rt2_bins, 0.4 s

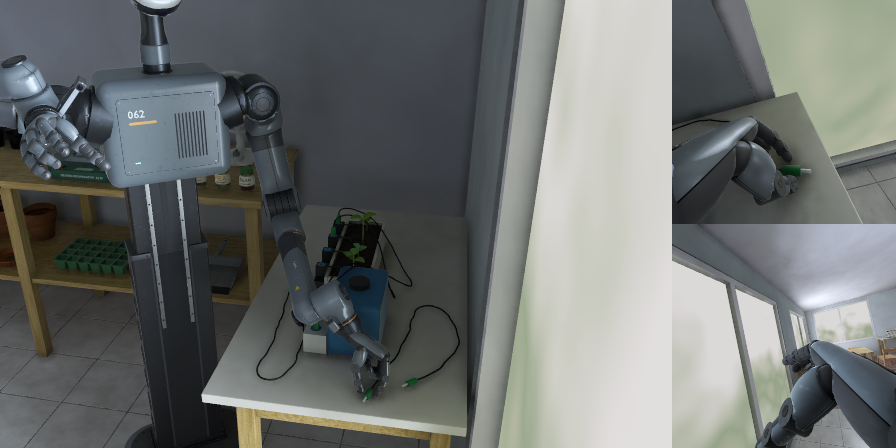R 505 -207 636, 72 51 -47, 69 -58 44, 96, tips 17 -13 122, 29 106 123, 6 107 125, -18 107 121. L 523 321 18, 30 -23 -93, -41 -91 9, 9, tips 17 -29 124, 25 -64 125, 6 -44 75, -13 -40 67. Base. Camera 1576 -243 997, -82 37 -43, 41 91 1

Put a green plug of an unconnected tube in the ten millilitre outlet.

0 128 128 128 128 128 128 0 128 128 128 128 128 128 128 128 128 128 128 128 128 128 125 128 128 128 231 128 128 128 128 128 128 128 128 128 128 128 128 128 128 128
